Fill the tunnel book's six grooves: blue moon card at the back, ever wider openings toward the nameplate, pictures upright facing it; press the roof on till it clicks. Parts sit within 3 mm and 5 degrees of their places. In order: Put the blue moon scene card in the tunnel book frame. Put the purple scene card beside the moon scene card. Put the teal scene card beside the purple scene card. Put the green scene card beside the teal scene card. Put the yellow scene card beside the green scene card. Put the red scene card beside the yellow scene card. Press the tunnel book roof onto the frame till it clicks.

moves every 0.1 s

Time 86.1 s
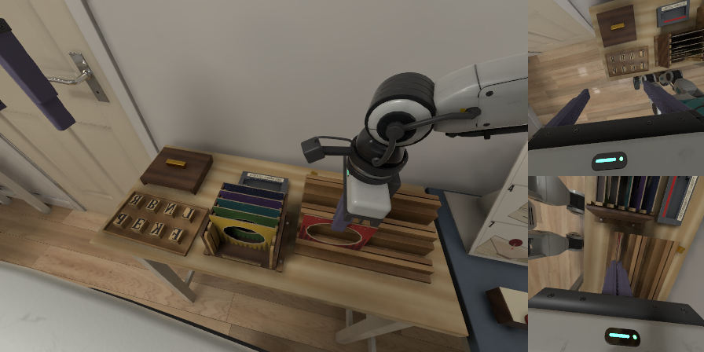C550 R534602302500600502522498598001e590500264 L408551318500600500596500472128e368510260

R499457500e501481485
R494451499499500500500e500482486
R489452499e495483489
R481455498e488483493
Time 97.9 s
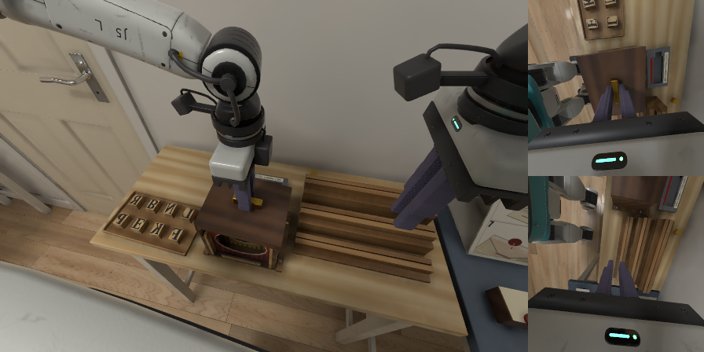C550 R547574289500600500522500598014e607496245 L488596310500600500521500598015e417503308

L496521500e498510504
L496526501e499514506
L496530501e499516507
L500501503500500500500
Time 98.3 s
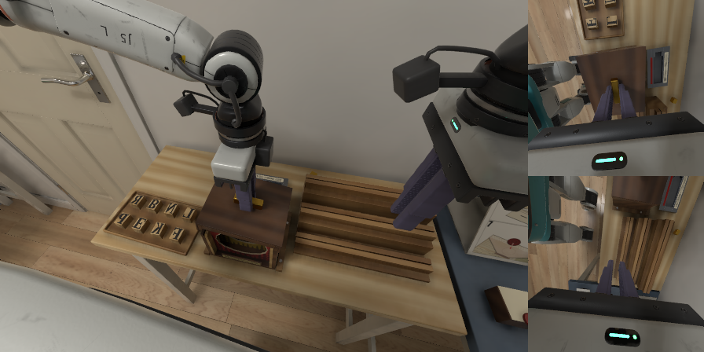C549 R547574290500600501521499598014e607496246 L489597311500600501521499598015e418505309

hold
hold
hold
hold
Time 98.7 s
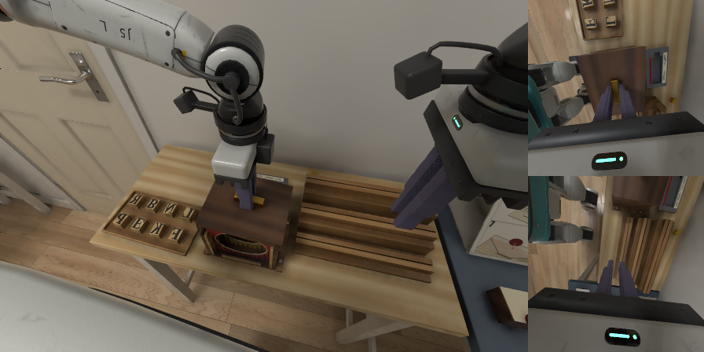C550 R547574289500600500521500598014e607496245 L489596311500600501521499598015e418504308

L498500499499500498500
L498497499499500496500
L497494498499500494500
L497491498498500493500
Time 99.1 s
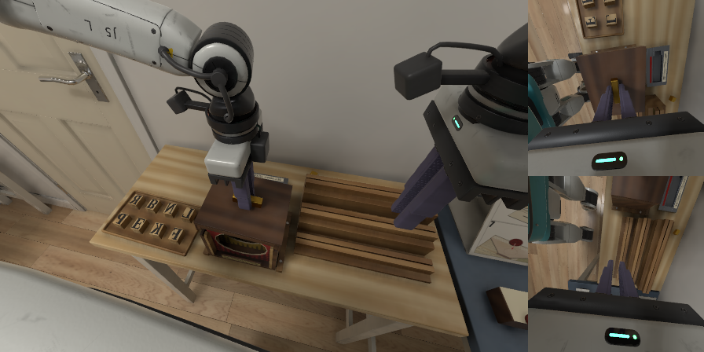C550 R547574289500600500521500598014e607496245 L488595310505600499521500598015e413505306

L498491499498500494500
L498493499499500495500
L499496499
hold
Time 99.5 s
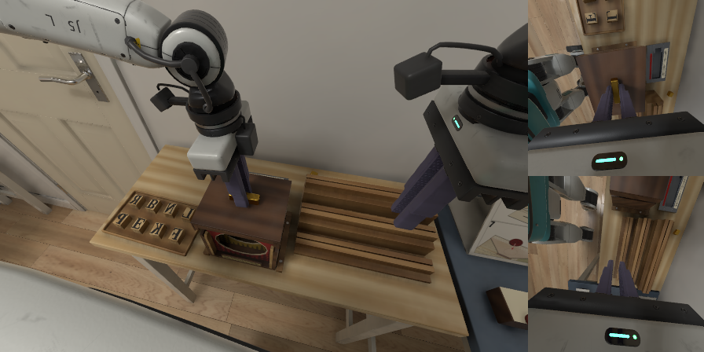C550 R547574289500600500521500598014e607496245 L487592310512599498521500598015e407506304

hold
L501501502
L501502502500500499500
L500503501
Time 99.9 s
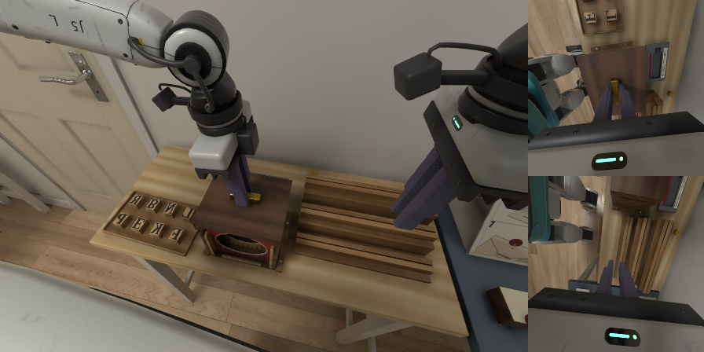C550 R547574289500600500522500598014e607496245 L487592310513599498521500598015e407506304

L500503501
L500505500
L500507500
L500505500
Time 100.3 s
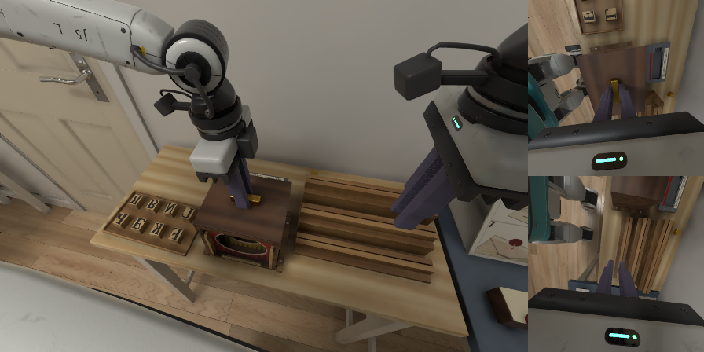C550 R547574289500600500521500598014e607496245 L487595310513599498521500598015e407507305

hold
hold
L500501499
L500503499
L500505499
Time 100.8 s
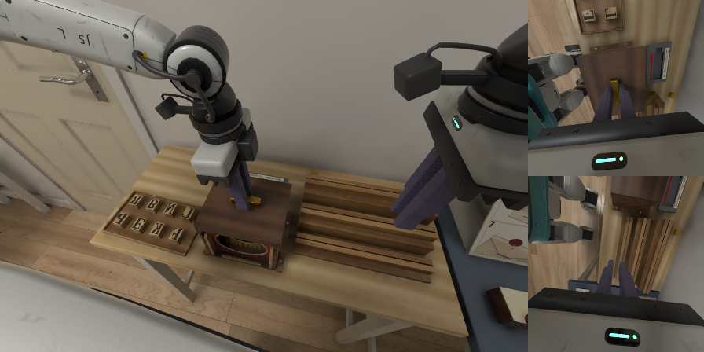C550 R547574289500600500521500598014e607496245 L487596310513599498521500598015e407507305

L500506499
L500507500e504495500
L500507500e505494500
L500508500
